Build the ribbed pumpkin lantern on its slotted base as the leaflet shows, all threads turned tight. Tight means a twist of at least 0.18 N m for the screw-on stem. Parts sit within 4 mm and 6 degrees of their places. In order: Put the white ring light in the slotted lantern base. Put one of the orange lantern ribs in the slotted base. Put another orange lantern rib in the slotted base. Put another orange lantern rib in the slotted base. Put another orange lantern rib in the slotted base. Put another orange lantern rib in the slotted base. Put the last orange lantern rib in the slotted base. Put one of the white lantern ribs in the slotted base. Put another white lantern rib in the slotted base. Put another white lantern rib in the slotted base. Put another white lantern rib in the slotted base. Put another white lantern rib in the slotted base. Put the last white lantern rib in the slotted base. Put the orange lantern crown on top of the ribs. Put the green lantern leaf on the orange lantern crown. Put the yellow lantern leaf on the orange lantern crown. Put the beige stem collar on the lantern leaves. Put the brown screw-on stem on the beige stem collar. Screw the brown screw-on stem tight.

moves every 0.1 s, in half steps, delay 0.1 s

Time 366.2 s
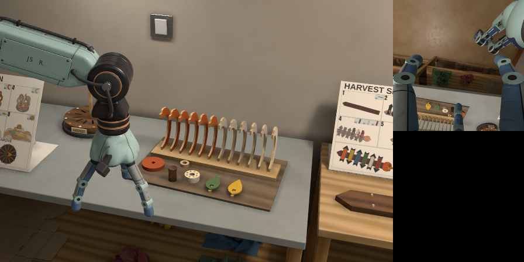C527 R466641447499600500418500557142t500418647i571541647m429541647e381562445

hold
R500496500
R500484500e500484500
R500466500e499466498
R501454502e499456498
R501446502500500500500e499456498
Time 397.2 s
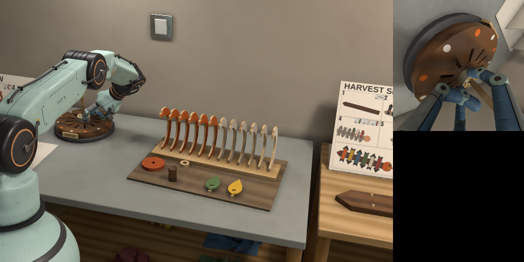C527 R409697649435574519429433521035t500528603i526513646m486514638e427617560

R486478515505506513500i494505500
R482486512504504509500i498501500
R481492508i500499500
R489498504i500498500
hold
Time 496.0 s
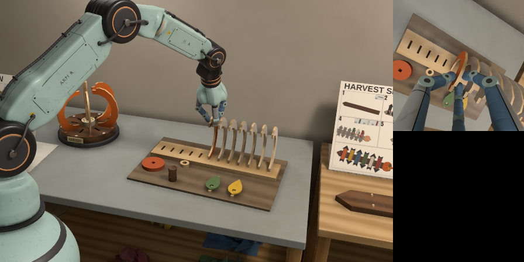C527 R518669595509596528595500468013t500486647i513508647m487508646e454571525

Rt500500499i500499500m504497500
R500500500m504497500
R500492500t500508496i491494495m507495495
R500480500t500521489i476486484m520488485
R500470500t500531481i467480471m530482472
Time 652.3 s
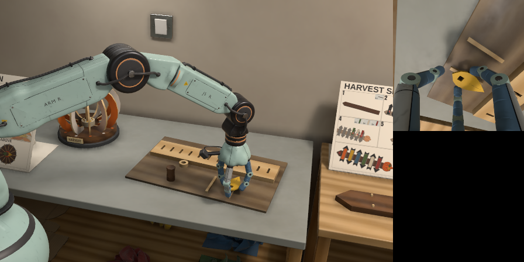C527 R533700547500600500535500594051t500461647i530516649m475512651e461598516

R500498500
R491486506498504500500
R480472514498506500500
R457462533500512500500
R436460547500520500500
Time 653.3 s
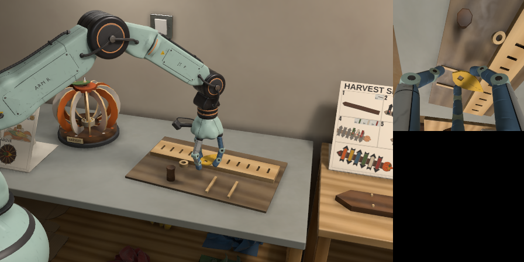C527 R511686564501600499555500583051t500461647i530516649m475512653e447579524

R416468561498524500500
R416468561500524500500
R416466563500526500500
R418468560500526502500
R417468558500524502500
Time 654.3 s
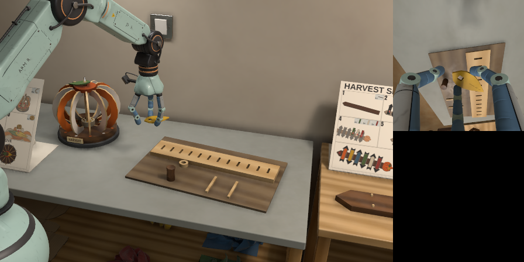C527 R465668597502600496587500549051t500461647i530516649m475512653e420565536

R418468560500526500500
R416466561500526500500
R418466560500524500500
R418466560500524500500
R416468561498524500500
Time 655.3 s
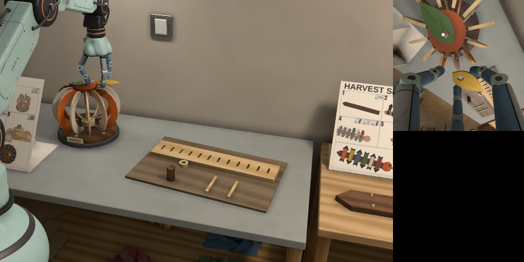C527 R420650630502600494600498505051t500461647i530516649m475512653e399572551

R438484546500520500500
R457496533500514500500
R473506519500508500500
R487510508
R496508503502500500500
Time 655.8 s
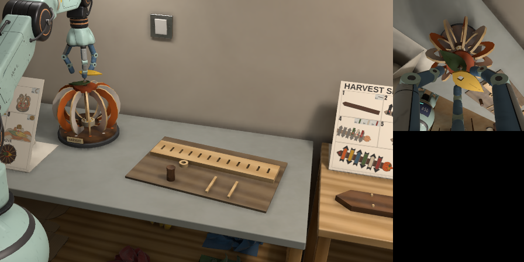C527 R405648641502600493599497489051t500461647i530516649m475512653e392584559

R500506500
hold
R500502500
R500502500
R500502500
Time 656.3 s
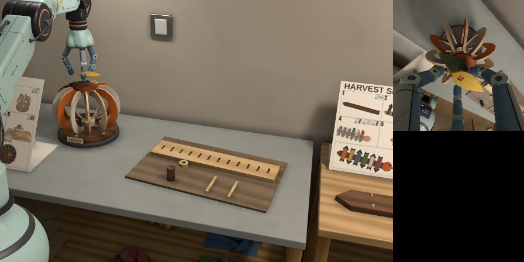C527 R405649641502600494599497489051t500461647i530516649m475512653e392583559

hold
hold
R505508503492500501500
R507518503486498503500
R504528501
R502524500496500501500
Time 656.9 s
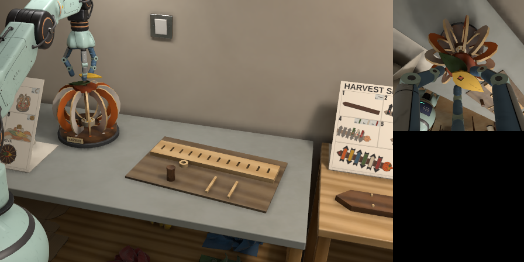C527 R405651641501599489599498490051t500461647i530516649m475512653e393592562

R500512498
hold
R500500500
hold
hold
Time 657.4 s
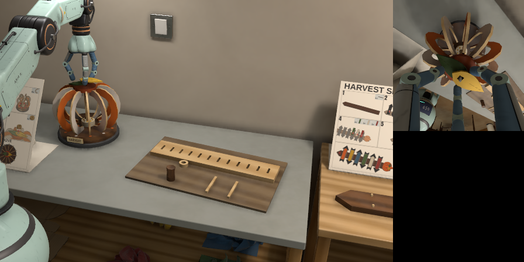C527 R405654641501599487599498490051t500461647i530516649m475512653e393594563

hold
R498500500
hold
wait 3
R500506500
R500512500
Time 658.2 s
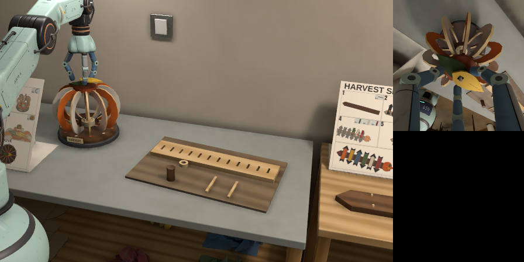C527 R405654641501599487599498490051t500461647i530516649m475512653e393594563

R500514500
R500514500
hold
hold
Rm503499500
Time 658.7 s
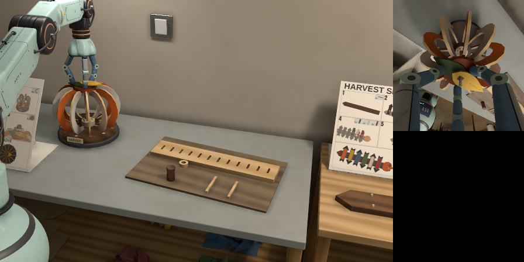C527 R405657641501599487599498490051t500461647i530516648m475512653e393594563

Rm503498500
hold
hold
Ri499500500
Rm501500500
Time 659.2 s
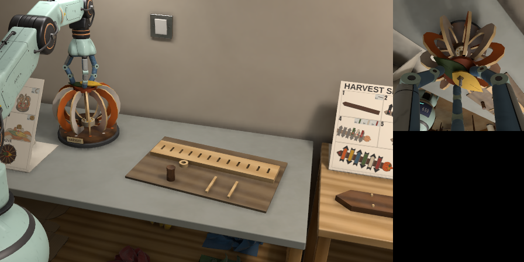C527 R405657641501599487599498490050t500461647i530516648m475511653e393594563

Rt500499500i501501500m499501500
Rt500496500i503502500m497502499
Rt500494500i505503500m495503499
R500502500t500491500i509506499m489509495
Rt500497500i508505498m488510495
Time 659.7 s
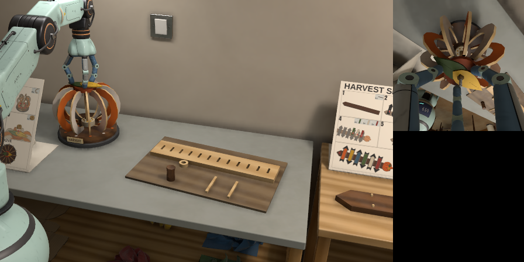C527 R405657641501599487599498490058t500457647i532518648m471513652e393594563

Rt500502500m493507495
Rt500507499i503503498m498503497
Ri498499500m501500499
Rt500503500i496498501
Ri496498501m501500500
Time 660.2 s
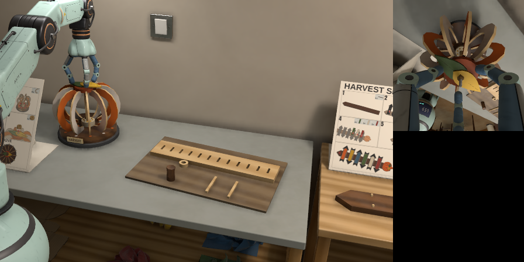C527 R405657641501599487599498490068t500459646i538522646m464520647e393594563

hold
R500498500
R500490500
R500480500
R500478500
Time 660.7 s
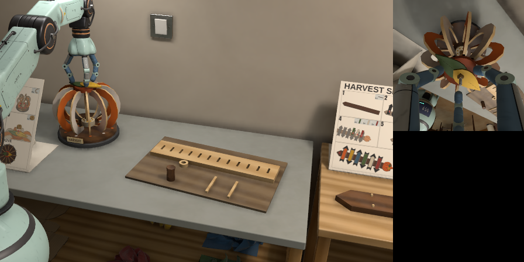C527 R405656641501599487599498490065t500460647i535520647m465520647e393594563

R500484500
R500492500
hold
hold
hold
R507488495500496502500t500505500i495497500m505497500
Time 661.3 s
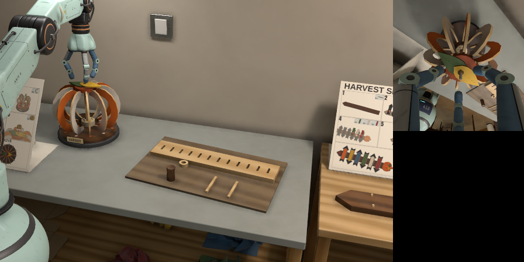C527 R405653641501599487599498490065t500460647i535520647m465520647e393594563

R518480486502492502500
R536484473502484502500t500505500i495497500m505497500
R551494460503476504500t500505500i495497500m505497500
R568508449503468504500t500502499i498498499m502499499
R581516442503464504500t500506498i492495497m508495497
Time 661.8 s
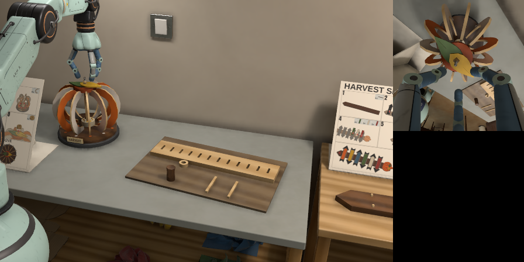C527 R412650636500599488600500502052t500466647i529517647m470517647e396582558

R587524441503462504500t500503499i496498499m504498499
R589530442505462503500t500507499i491495498m509495498
R588534447505464503500t500498501i502501501m498501501
R590536446502464502500t500498501
R588538449502466502500
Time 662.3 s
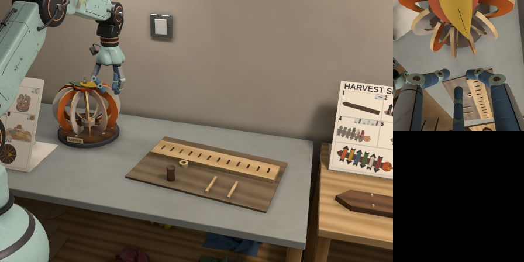C527 R435657620500600492593503536036t500472645i521512645m478513645e406570547

R588540449502464502500i503502501m498501501
R586540449502464502500
R586540449504466501500
R586540449504466499500
R588542449502464500500
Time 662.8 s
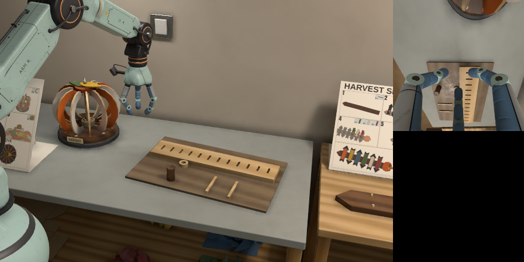C527 R459668606499600496576503564045t500470646i526515647m474515647e418569541

R586544451502464500500
R586544451504466499500
R584546451504466499500
R582550452502466500500
R569554458502470500500
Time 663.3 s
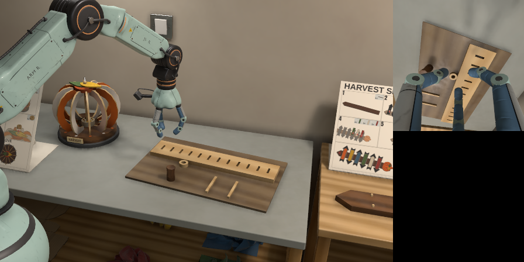C527 R483680592500600499551501586045t500470646i526515647m474515647e431575537

R551552470502478500500
R531544482502488498500
R513532492500494498500
R504518497
R500510500
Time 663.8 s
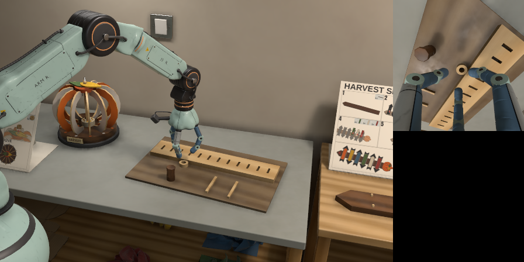C527 R495692585500600500535500594045t500470646i526515647m474515647e440584535

R500506500
R500504500
hold
R500502500
hold
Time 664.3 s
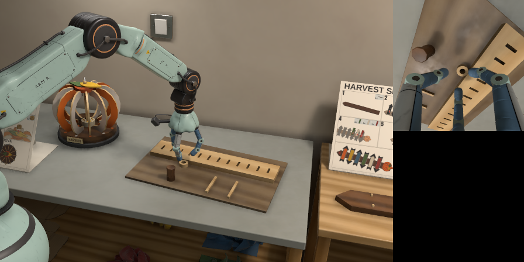C527 R495694585500600500535500594045t500470646i526515647m474515647e440585536

hold
hold
R498514498
R498530498502502500500
R498538498
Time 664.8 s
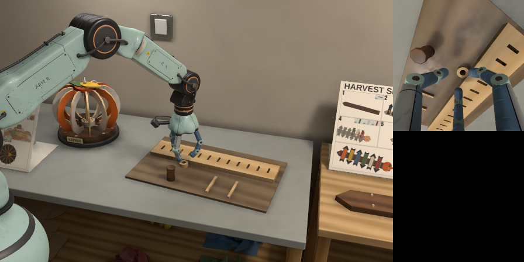C527 R495697585500600500535500594045t500470646i526515647m474515647e440585536

R498536498
R500532498
R500524500
R500514500
hold
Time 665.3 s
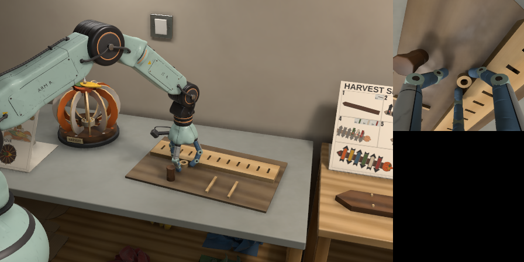C527 R494705584500600500536500593045t500469646i526515646m474515646e442590537

hold
Ri496498501m504498501
hold
hold
Rm504499501
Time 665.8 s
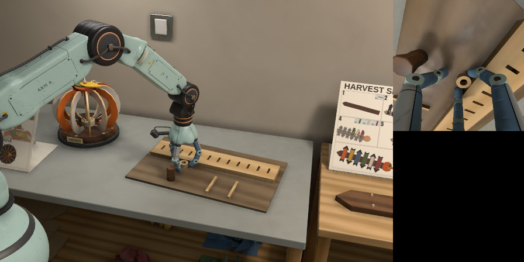C527 R494704585500600501536499593042t500469646i525514647m476514647e442590537

Ri498499500m504499501
R500504498498500500500m504499501
Rm504499501
R498506500m504498500
Rm503497500
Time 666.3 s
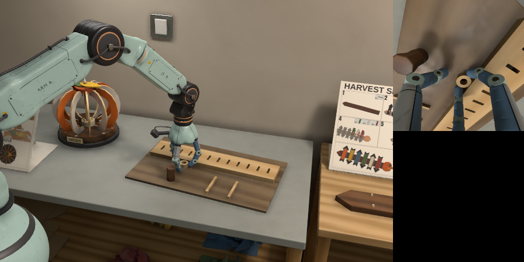C527 R495704584501600500536500593039t500469646i523513647m479513649e442590537

hold
Rm502498500
hold
hold
R498498498
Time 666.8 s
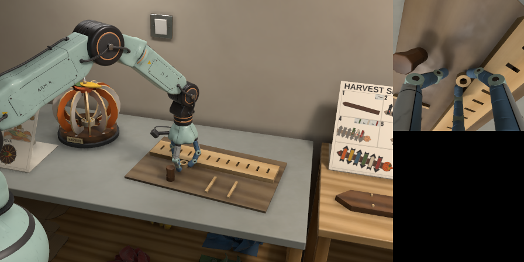C527 R495704585501600500536499593038t500469646i523513648m480511649e442590537

R498490498i499499500
R500480500
R500476500i498499500
R500484500
R500494500i498499500m502499500
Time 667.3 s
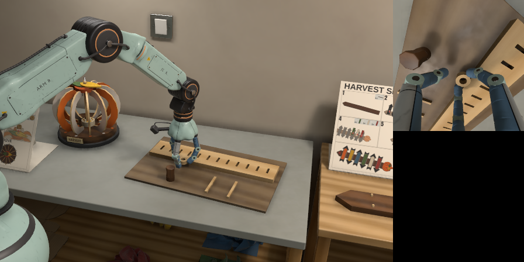C527 R494700584500600500536500593036t500469646i523512648m481511649e441588537

hold
Ri497499500
R498498500
R493484503500496500500i497499500
R482466512500490500500m502499500
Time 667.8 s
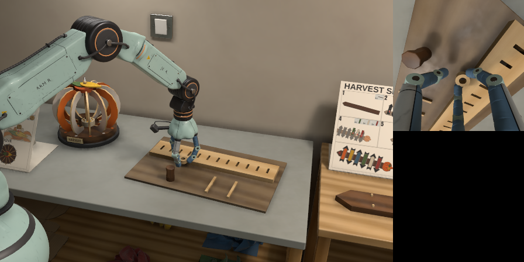C527 R494699584500600500535500593036t500469646i522512648m481510649e441587537

R462452525500482500500
R440444538500472500500
R427446544500466500500
R422446549500462500500
R422448549498462502500
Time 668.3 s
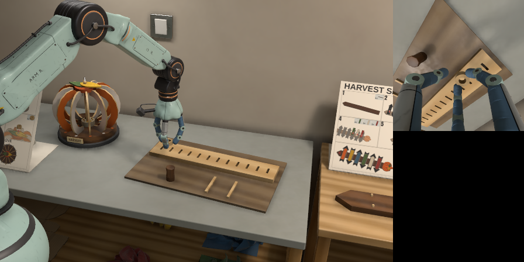C527 R480686593500600500513500599035t500469646i522512649m480509650e432577538

R422450549498462502500
R420452550500462500500
R420452550500462500500
R420452552500462502500
R420450552500462502500
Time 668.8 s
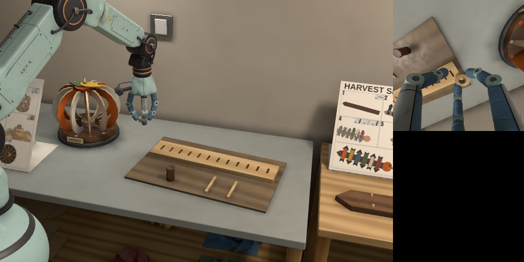C527 R459672607500600500477500597035t500469646i522512649m480509650e419570541

R422452549500462500500
R422452549500464500500
R422452551500464500500
R422454551500462502500
R420454552500462502500
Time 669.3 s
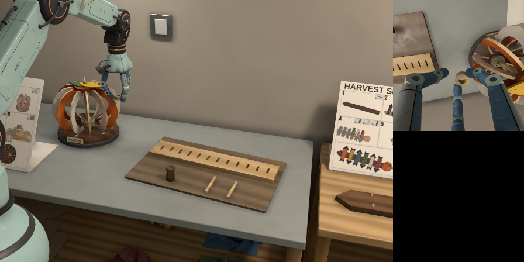C527 R437659621500600500444500583035t500469646i522512649m480509650e408567544

R422456549500462500500
R420456552500462500500
R422460549500464500500
R431470544500468500500
R444480537500474502500
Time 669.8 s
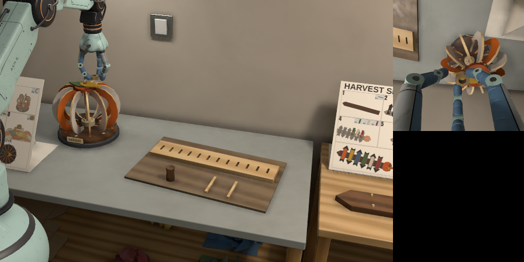C527 R416647635500600500419501559035t500469646i522512649m480509650e398571550

R462496525500482502500
R478506514502490500500
R493510505500496500500
R498508502
hold
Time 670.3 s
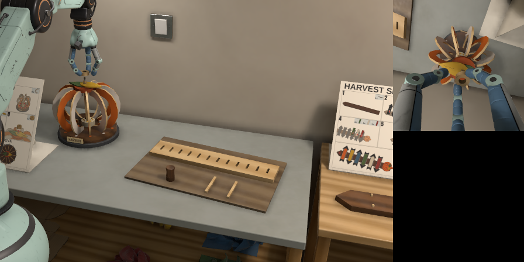C527 R409647640500600499413500549035t500469646i522512649m480509650e394576554

R500504500
hold
R500502500
R500502500
hold
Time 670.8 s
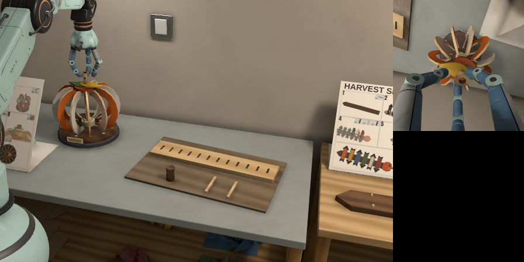C527 R409648640500600500413500549035t500469646i522512649m480509650e394577555

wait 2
R496506503502500498500
R495514507503500495500
R495520507
R498520502
hold
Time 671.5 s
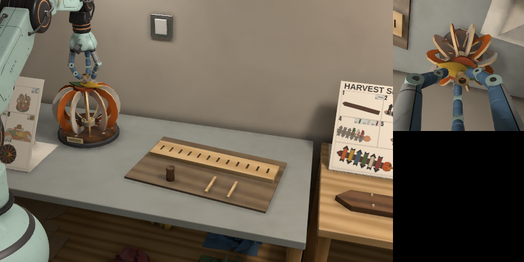C527 R408651641502600501413501549035t500469646i522512649m480509650e394577555

hold
R500500500
hold
hold
R500506500
R500514500
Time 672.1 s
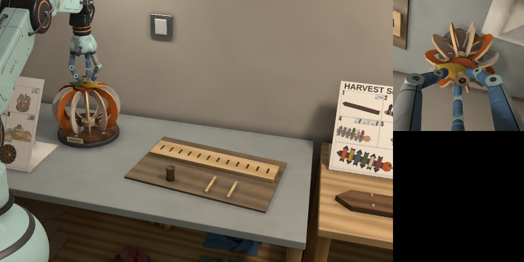C527 R408652641502600501413501549035t500469646i522512649m480509650e394577555

R500516500
R500514500
hold
R500502500
hold
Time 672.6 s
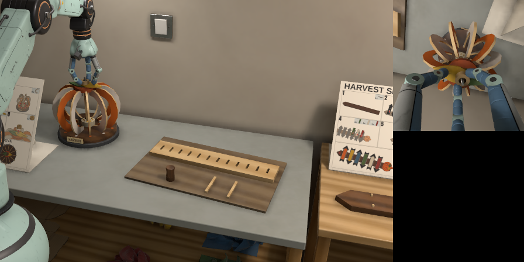C527 R408655641502600501413501549035t500469646i522512649m480509650e394578555

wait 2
Ri499500500m501500500
Ri499500500m501500500
Rt500498500i502501500m498501500
Rt500495500i504502499m496502499
Ri508505499m492505498
Rt500500501i505503499m492506498
Rt500505500i501502499m495504498
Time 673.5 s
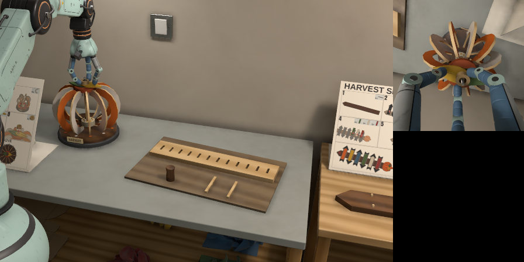C527 R408655641502600501413501549043t500465646i526514648m477511649e394578555

Rm499502499
Ri498500499
Rm501500499
Rm501500499
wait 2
R500490500
R500480500
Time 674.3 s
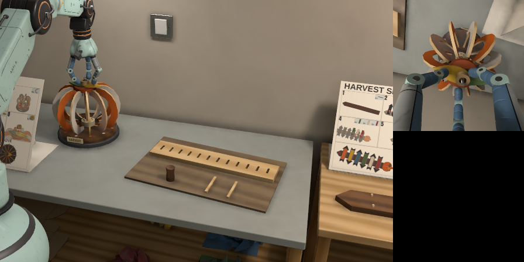C527 R408655641502600501413501549044t500470646i526515647m474515646e394578555

R500478500
R500482500
hold
hold
R500500500
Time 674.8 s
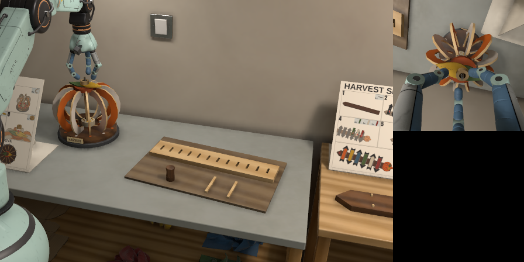C527 R408651641502600501413501549044t500470646i526515647m474515646e394577555

hold
R502498500t500504500i496497500m504498500
R507490495500498500500
R515484485t500501500i499499500m501499500
R534490465500496500500t500505499i493496498m506496498
R553504449500494500500t500500501i499500500m501500500
